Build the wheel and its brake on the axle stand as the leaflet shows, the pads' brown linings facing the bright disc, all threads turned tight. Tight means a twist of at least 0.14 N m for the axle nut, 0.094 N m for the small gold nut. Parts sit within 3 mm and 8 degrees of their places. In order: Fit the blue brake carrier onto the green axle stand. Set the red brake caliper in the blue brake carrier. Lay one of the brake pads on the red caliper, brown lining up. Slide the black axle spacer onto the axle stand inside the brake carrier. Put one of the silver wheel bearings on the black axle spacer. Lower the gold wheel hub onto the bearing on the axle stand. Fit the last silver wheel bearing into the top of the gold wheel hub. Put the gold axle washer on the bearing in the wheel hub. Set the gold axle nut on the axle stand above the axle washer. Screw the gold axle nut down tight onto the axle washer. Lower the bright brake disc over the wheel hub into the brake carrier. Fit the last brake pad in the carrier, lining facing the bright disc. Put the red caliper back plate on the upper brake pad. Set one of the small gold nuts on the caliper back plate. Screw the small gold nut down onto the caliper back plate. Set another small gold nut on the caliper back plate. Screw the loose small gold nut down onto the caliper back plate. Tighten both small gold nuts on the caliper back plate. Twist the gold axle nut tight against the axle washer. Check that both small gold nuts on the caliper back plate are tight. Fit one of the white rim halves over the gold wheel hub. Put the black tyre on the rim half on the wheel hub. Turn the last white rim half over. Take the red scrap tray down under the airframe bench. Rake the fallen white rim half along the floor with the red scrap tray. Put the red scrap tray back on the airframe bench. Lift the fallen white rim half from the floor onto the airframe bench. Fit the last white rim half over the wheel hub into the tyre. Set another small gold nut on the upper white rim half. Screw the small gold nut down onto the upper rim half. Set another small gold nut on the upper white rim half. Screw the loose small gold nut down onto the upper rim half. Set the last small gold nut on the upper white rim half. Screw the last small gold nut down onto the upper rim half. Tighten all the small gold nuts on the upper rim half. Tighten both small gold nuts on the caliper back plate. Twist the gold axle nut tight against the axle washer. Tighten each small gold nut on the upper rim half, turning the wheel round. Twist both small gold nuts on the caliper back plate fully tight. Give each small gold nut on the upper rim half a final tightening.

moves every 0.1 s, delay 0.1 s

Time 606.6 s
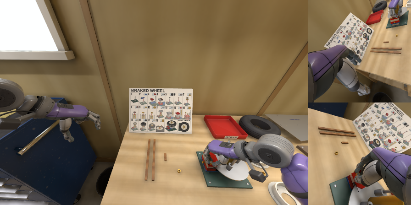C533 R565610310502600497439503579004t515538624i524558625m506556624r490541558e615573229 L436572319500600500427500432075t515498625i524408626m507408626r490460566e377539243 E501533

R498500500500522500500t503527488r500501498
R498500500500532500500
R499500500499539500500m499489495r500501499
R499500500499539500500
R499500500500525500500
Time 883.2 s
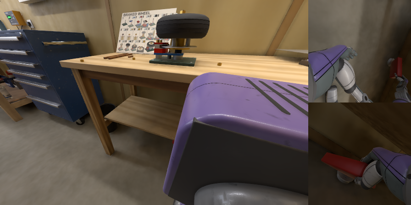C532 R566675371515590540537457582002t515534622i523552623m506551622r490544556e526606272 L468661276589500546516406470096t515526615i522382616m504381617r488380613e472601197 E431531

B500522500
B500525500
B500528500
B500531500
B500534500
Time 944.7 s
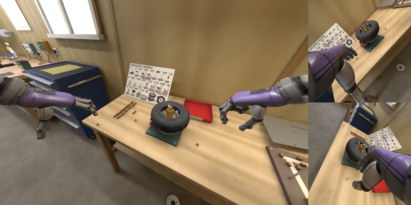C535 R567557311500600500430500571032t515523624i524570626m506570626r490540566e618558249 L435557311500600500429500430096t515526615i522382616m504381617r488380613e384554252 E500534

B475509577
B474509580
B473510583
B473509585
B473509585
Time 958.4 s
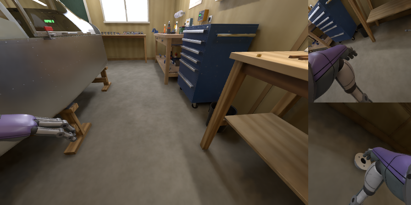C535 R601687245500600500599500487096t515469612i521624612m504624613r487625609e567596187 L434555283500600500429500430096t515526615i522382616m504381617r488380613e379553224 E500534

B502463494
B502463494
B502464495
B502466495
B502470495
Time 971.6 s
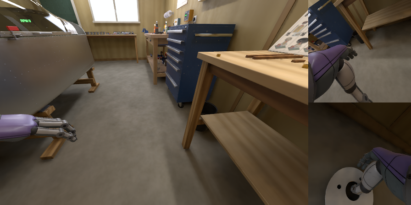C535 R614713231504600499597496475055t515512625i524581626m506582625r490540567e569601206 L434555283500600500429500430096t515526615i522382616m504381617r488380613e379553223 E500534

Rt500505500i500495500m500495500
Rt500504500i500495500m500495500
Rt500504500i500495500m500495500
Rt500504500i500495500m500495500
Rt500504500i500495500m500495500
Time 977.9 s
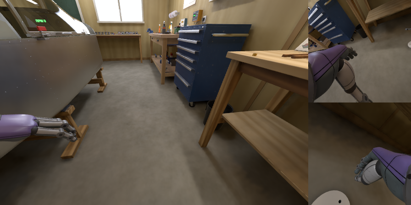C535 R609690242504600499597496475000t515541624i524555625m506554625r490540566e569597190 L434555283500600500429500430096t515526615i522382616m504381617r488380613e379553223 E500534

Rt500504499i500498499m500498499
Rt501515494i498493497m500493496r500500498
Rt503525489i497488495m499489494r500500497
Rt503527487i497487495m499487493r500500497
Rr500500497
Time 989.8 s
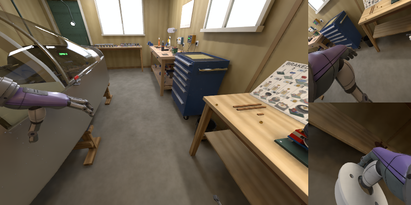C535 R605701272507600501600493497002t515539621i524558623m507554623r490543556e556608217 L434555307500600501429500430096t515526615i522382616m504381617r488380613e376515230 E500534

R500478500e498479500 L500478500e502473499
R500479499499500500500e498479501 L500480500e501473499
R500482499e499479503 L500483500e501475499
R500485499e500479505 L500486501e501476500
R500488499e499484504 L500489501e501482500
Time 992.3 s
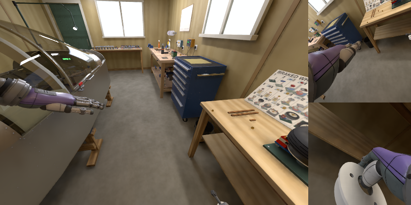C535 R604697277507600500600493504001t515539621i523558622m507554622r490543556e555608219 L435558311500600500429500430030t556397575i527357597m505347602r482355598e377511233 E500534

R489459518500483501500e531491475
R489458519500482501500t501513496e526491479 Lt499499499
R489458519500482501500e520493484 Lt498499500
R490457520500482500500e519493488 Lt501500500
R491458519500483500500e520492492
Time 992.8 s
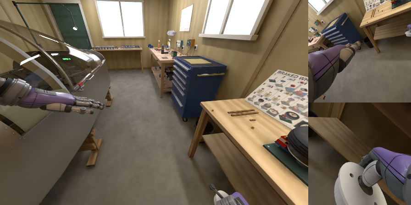C535 R598676287507600502593493535002t515539621i523557622m507554622r490543556e568604206 L435558311500600500429500430030t555396574i527357597m505346602r482355598e377511233 E500534

R491458519500483501500e522491496
R491457519500482501500e524491498 Lt499500500
R490458519500482500500e524491502 Lt498499500
R490459519500483500500e525490506 Lt499500500
R490457520500483500500
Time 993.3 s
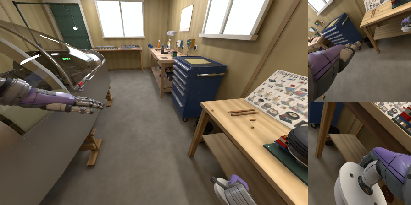C535 R593654297506600504578493562002t515539621i523557622m507554622r490543556e579599204 L435558311500600500429500430030t556396574i527357597m505346602r482355598e377511233 E500534

R491457520500482501500
R491457520500482501500
R490458519500482501500
R489458517500482500500 Lt499499500
R488456517500482500500e528483520
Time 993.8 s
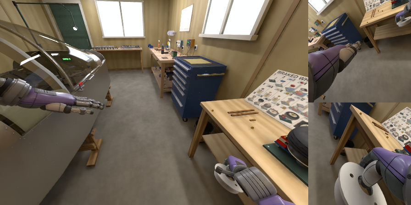C535 R588632307504600506554493584002t515539621i523557622m507554622r490543556e592594210 L435558311500600500429500430030t556397574i527357597m505346602r482355598e377511233 E500534

R488457516499481500500
R487457515499480501500
R486457514500480501500 Lt501500500
R485458512500481501500
R484460511500481500500 Lt499500500
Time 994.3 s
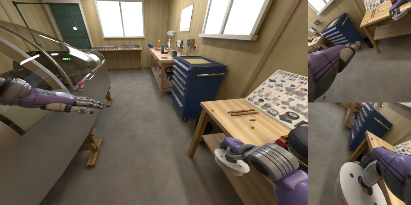C535 R581610315502600507522493597002t515539621i523557622m507554622r490543556e605584221 L435558311500600500429500430030t556396574i527357597m505346602r482355598e377511233 E500534

R484459510500480500500 Lt497499500
R484461509500480501500
R483460508500480501500 Lt499500500
R483462507500480500500 Lt501501500
R482462507500480500500e509477526
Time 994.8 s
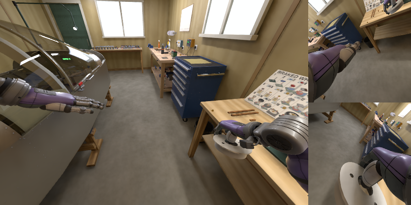C535 R572589320499600507486493599002t515539621i523557622m507554622r490543556e613574233 L435558311500600500429500430029t554396574i527357597m505346602r482355598e377511233 E500534

R482463506499481501500e507478526 Lt501500500
R482462505499480501500
R482463505500480501500
R482462506500480500500
R482463506500480500500
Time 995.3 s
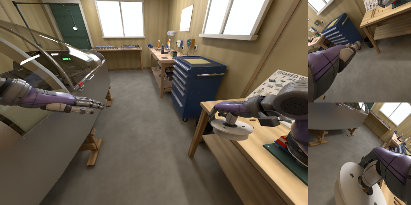C535 R563570323497600506452493587002t515539621i523557622m507554622r490543556e615564248 L435558311500600500429500430030t555396574i527357597m505346602r482355598e377511233 E500534

R482464505500481500500
R484467504500482500500
R488476503500487500500
R494488502
hold
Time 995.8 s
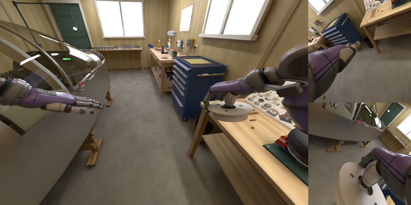C535 R555555325495600505429493570002t515539621i523557622m507554622r490543556e610558264 L435558311500600500429500430030t555396574i527357597m505346602r482355598e377511233 E500534

hold
Rt500514495i499491497
R500499500 B501500496
B503500488
B506500479
L500500501 B508499471
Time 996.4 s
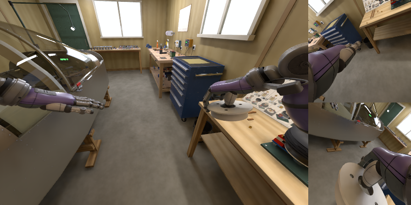C535 R555554325495600505429493570002t515539621i524558623m507554622r490543556e609558266 L435558312500600500429500430030t555396574i527357597m505346602r482355598e377511232 E500534

B510499463
B512499455
B514499448
B516498441
B518498435
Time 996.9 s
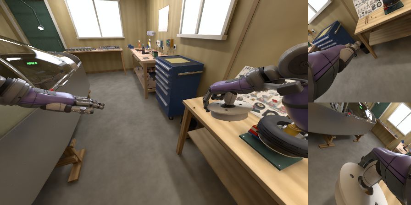C535 R555554325495600505429493570002t514539621i524558623m507554622r490543556e608558266 L435558312500600500429500430030t555396574i527357597m505346602r482355598e377511230 E500534

B520498429
B521498424
B521497421
Rt502514495 B522497418
B523497414
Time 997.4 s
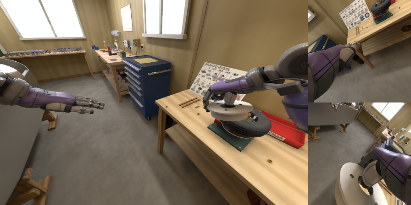C535 R555554325495600505429493570002t514539621i524558623m507554622r490543556e608558267 L435558312500600500429500430030t555396574i527357597m505346602r482355598e377511228 E500534

B524497413
B523497414
B523497413
B523497414
B522498420
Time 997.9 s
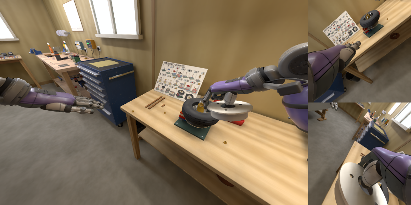C535 R555554325495600505429493570002t515539621i524558623m507554622r490543556e608558267 L435558312500600500429500430030t555396574i527357597m505346602r482355598e377511228 E500534

B521498422
B520498425
B519498429
B518498435
B516498443
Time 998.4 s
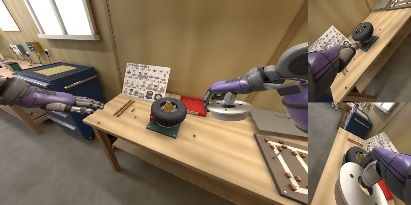C535 R555554325495600505429493570002t515539621i524558623m507554622r490543556e608558266 L435558312500600500429500430030t555396574i527357597m505346602r482355598e377511229 E500534

B514498449
B512499457
B510499464
B507500473
B505500481
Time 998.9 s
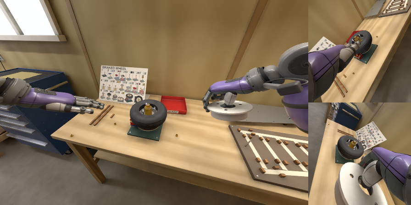C535 R555554325495600505429493570002t515539621i524558623m507554622r490543556e609558265 L435558312500600500429500430030t555396574i527357597m505346602r482355598e377511231 E500534

B502500490
hold
hold
hold
hold
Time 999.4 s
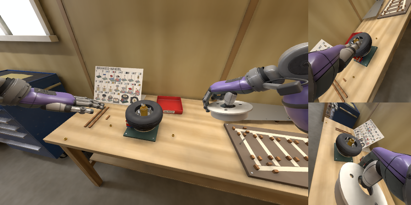C535 R555554325495600505429493570002t515539621i524558623m507554622r490543556e609558265 L435558312500600500429500430030t555396574i527357597m505346602r482355598e377511233 E500534

hold
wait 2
R496514503
R492530506
R490542508
R489544509500499500500
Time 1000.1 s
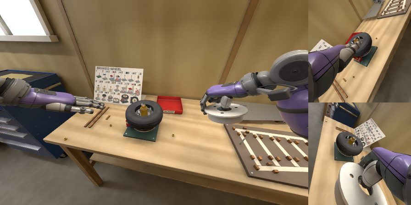C535 R553560326495600505429493570002t515539621i524558623m507554622r490543556e609560263 L435558312500600500429500430030t555396574i527357597m505346602r482355598e377511233 E500534

R488546509
R488545509
R489546509
R490544509500499500500t503514495
R490544508
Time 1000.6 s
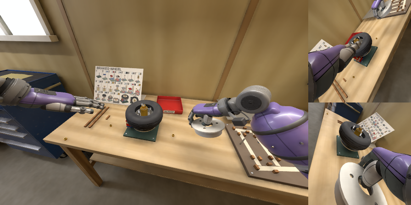C535 R547584331495600505428493569002t515539621i524558623m507554622r490543556e605571259 L435558312500600500429500430030t555396574i527357597m505346602r482355598e377511233 E500534

R492540506
R495535504
R497532502
R499530501
R500527500
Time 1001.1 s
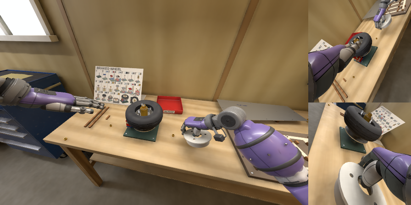C535 R544604334495600505428493569002t516539621i524558623m507554622r490543556e601579256 L435558312500600500429500430030t555396574i527357597m505346602r482355598e377511233 E500534

R500520500
R500514499
R500510500
R500509500
R500505500
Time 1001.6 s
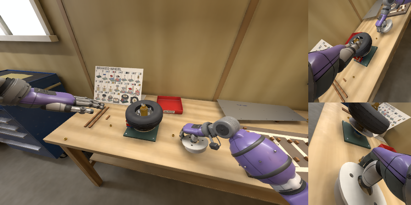C535 R544615334495600505428493569002t516539621i524558623m507554622r490543556e599582253 L435558312500600500429500430030t555396574i527357597m505346602r482355598e377511233 E500534

hold
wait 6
Rt501507498i499495499m499496499
Rt500501500i500499500m500499500
Rt500499500i500501500m500501500
Rt500499500m500501500
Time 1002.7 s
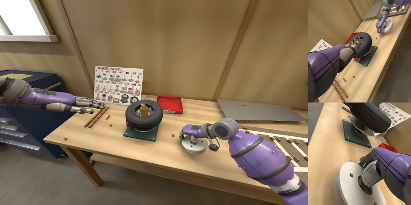C535 R544616334495600505428493569004t516538622i524559623m506555623r490543556e599582252 L435558312500600500429500430030t555396574i527357597m505346602r482355598e377511233 E500534

Rt500499499i500501499m500502499
Rt500499500i500502500m500502500
Rt500490501i500511501m500514500r500498504
Rt500480502i500518502m500521501r500499505
Rt500474501i500519502m499526500r500499505
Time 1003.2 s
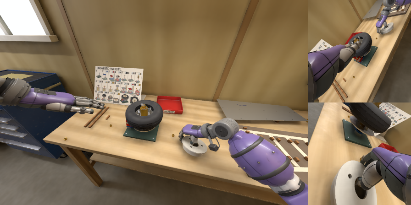C535 R544616334495600505428493569016t516532622i524564623m507562624r490542557e599582252 L435558312500600500429500430030t555396574i527357597m505346602r482355598e377511233 E500534

Rt500485501m500513501r500499505
Rt499496501i500503501m500503501r500499505
Rm500497501r500499504
Rt500502500i500499500
hold
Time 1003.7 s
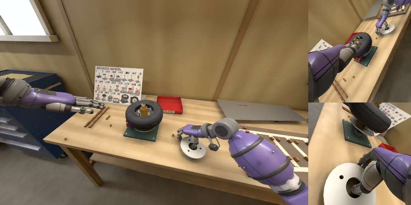C535 R544616334495600505428493569056t515511625i524581626m506582625r490540565e599582253 L435558312500600500429500430030t555396574i527357597m505346602r482355598e377511233 E500534

hold
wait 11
R500491500
R500481499
R501476499
R503477498
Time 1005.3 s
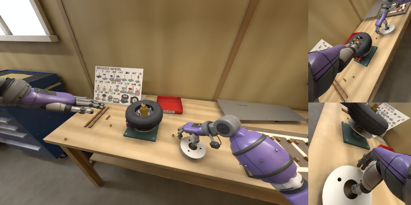C535 R544611334495600505428493569054t515512624i524581626m506581625r490540566e600581253 L435558312500600500429500430030t555396574i527357597m505346602r482355598e377511233 E500534

R514481494502498500500
R527486489504495500500
R537490485506494501500
R540493484506494501500
R538495485505494500500e521485470
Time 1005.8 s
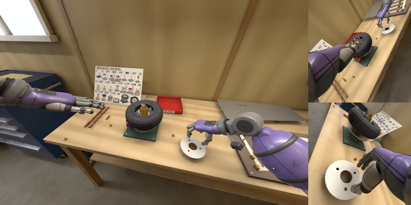C535 R556603329494599511424488563054t515512624i524581626m506581625r490540566e608575247 L435558312500600500429500430030t555396574i527357597m505346602r482355598e377511233 E500534

R532496488505495500500
R520498493503497500500
hold
R501500500
hold
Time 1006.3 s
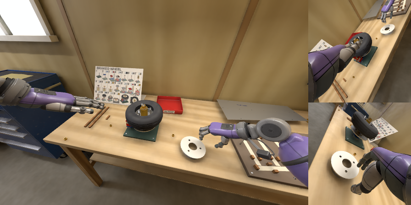C535 R567601325493598517420484558054t515512624i524581626m506581625r490540566e615570237 L435558312500600500429500430030t555396574i527357597m505346602r482355598e377511233 E500534

Ri500501500
Rt516506501i500510499m500505501r500500501
Rt542529494i501529494m500520502r500499516
Rt552552477i502547484m499545496r497525547
Rt535567460i502547475m498558481r493577546
Rt500564456i501527482m498547476r493597515
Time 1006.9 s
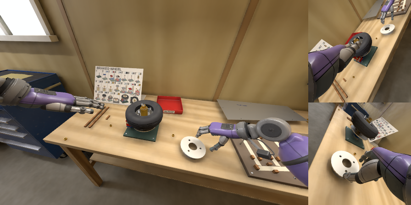C535 R567601325493598516420485558055t558539618i525612620m506605627r490541589e615570237 L435558312500600500429500430030t555396574i527357597m505346602r482355598e377511233 E500534

Rt486542470i500511491m499524482r496577482
Rt486519487i501506494m500509491
Rt492506497r500509491
Rt496502500i500500499r500502497
Rt497501500 Le498510502
